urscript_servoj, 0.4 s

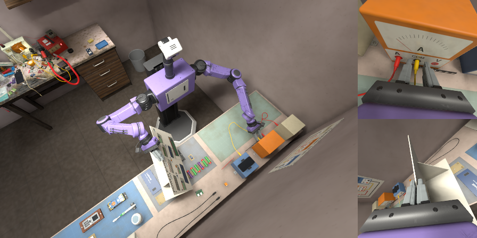R joints 99 96 116 127 62 82 43, 485 -369 390, 81 9 -58, -27 -82 -50, 7. L joints 64 52 104 81 29 47 34, 718 329 57, 76 1 -64, 0 -100 -1, 30. Torso joints 717. Base. Camera 752 -380 1363, -37 22 -90, 59 81 -5
servoj([1.7315, 1.6706, 2.0213, 2.2129, 1.0854, 1.4361, 0.7459]) # right
rq_move(236) # right
servoj([1.1228, 0.9070, 1.8144, 1.4062, 0.5113, 0.8119, 0.5952]) # left
rq_move(173) # left
set_torso([0.717])
set_base([0.000, 0.000, 0.0000])

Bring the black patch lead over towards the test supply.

servoj([1.7329, 1.6730, 2.0223, 2.2149, 1.0886, 1.4342, 0.7483]) # right
rq_move(254) # right
servoj([1.1943, 1.0098, 1.8135, 1.5683, 0.5346, 0.9247, 0.5682]) # left
